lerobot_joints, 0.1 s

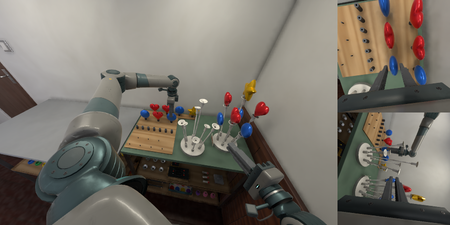R joints 11 2 -24 138 -141 67 -105, 499 86 240, 52 84 -12, 6 10 99, 9. L joints 94 65 -106 85 93 -78 -34, 600 542 102, -1 0 -100, 80 60 0, 43. Torso joints 701. Base. Head 46 38. Camera 114 65 649, 54 57 -62, 72 -69 0
{"right_j1.pos": 10.5, "right_j2.pos": 2.1, "right_j3.pos": -23.7, "right_j4.pos": 137.9, "right_j5.pos": -140.6, "right_j6.pos": 66.5, "right_j7.pos": -105.4, "right_grip.pos": 7, "left_j1.pos": 93.9, "left_j2.pos": 65.5, "left_j3.pos": -105.7, "left_j4.pos": 85.1, "left_j5.pos": 92.5, "left_j6.pos": -78.3, "left_j7.pos": -34.2, "left_grip.pos": 33, "t1.pos": 700.8, "forward.pos": 0.0, "left.pos": 0.0, "turn_left.pos": 0.0, "pan.pos": 46.2, "tilt.pos": 38.0}

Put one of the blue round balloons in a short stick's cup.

{"right_j1.pos": 10.5, "right_j2.pos": 2.1, "right_j3.pos": -23.7, "right_j4.pos": 138.0, "right_j5.pos": -140.6, "right_j6.pos": 66.5, "right_j7.pos": -105.4, "right_grip.pos": 8, "left_j1.pos": 90.7, "left_j2.pos": 64.9, "left_j3.pos": -105.8, "left_j4.pos": 84.3, "left_j5.pos": 91.6, "left_j6.pos": -75.1, "left_j7.pos": -34.3, "left_grip.pos": 33, "t1.pos": 700.9, "forward.pos": 0.0, "left.pos": 0.0, "turn_left.pos": 0.0, "pan.pos": 46.0, "tilt.pos": 38.0}
